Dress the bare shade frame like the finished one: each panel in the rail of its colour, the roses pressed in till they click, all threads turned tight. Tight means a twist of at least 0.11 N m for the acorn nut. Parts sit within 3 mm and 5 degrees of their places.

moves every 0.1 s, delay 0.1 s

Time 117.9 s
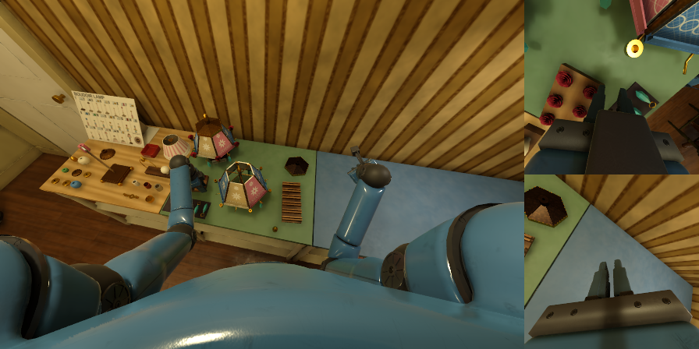C557 R602653357528574562575443534013e558651258 L423704359514599501536496407025e436642281

L489505479491473509500
L490507479492474509500
L490508480493474509500
L490508481493474509500
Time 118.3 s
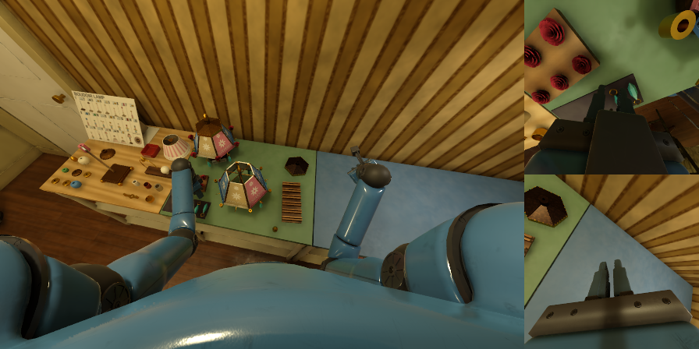C557 R602653357528573562575443534013e558651258 L419706350502600492571493430025e437644278

L491502481492474509500
L493496479490474509500
L495492477489476508500
L496492477489478506500
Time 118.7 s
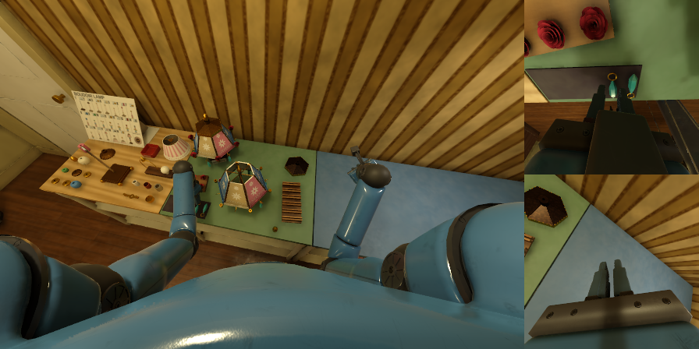C557 R602653357528574562575443534013e558651258 L415707341495597478593497464025e438645276

L498499482492484505500
L499506488495491503500
L499506494497497501500
hold
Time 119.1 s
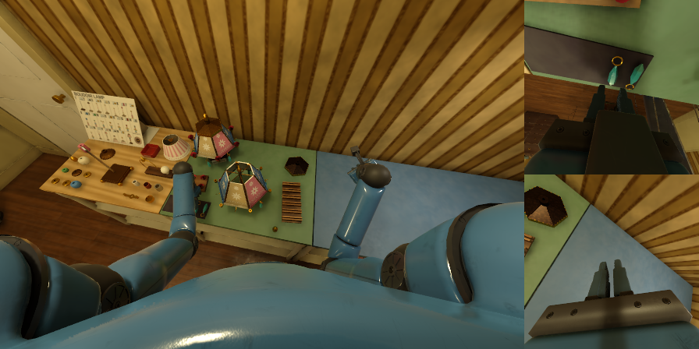C557 R602653357528574562575443534013e558651258 L414707334495594466599500484025e438645277

L500499500500500500500
L501499500
L501501500
L500508499500502500500
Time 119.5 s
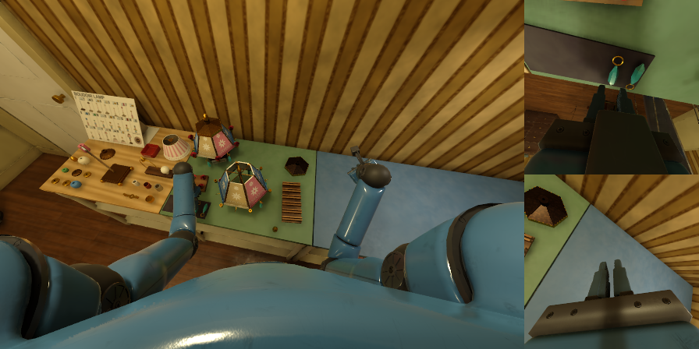C557 R602653357528574562575443534013e558651258 L414707334495594466599500484025e438645277

L500514499501503500500
L500516498
L500514498
L500513498
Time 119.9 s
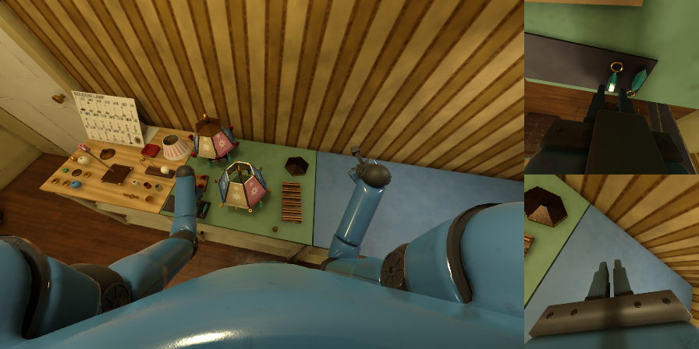C557 R602653357528574562575443534013e558651258 L414713333494594467598500481025e438645276

L499511498
L499506499
L500502500
hold
